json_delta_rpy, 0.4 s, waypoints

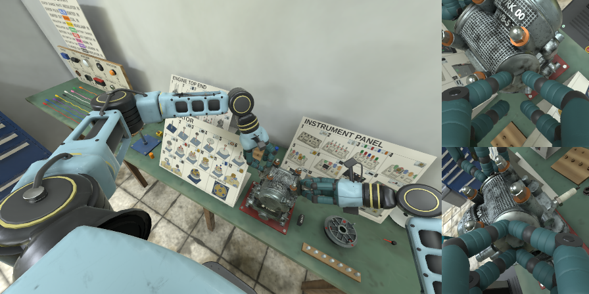R 451 -57 1011, -2 84 -54, 80 -30 -51, 0, tips 18 -11 128, 19 0 125, -19 6 128, -19 -5 128. L 463 87 1023, -4 -49 -87, -70 63 -32, 10, tips 19 14 131, 19 -12 130, -19 -14 131, -19 14 131. Base. Head 31 49. Camera 117 37 1465, 56 35 -75, 52 -85 0

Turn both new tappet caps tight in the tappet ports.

{"right": {"position": {"x": 0.9, "y": 6.5, "z": -4.7}, "rotation": {"roll": -5.4, "pitch": 26.7, "yaw": -19.1}, "thumb": {"thumb_x": 0.3, "thumb_y": 4.2, "thumb_z": -0.1}, "index": {"index_x": 0.0, "index_y": 1.6, "index_z": 1.2}, "middle": {"middle_x": 0.0, "middle_y": -4.7, "middle_z": -2.0}, "ring": {"ring_x": 0.0, "ring_y": 2.9, "ring_z": -1.0}}, "left": {"position": {"x": -15.7, "y": -3.2, "z": -2.3}, "rotation": {"roll": -0.1, "pitch": 0.0, "yaw": 0.0}, "grip": 0.12, "thumb": {"thumb_x": 0.0, "thumb_y": 0.2, "thumb_z": -0.8}, "index": {"index_x": 0.0, "index_y": -4.3, "index_z": 1.6}, "middle": {"middle_x": 0.0, "middle_y": -0.1, "middle_z": 0.0}, "ring": {"ring_x": 0.0, "ring_y": 0.0, "ring_z": -0.4}}, "base": {"forward": 0.0, "left": 0.1, "turn_left": 0.0}}
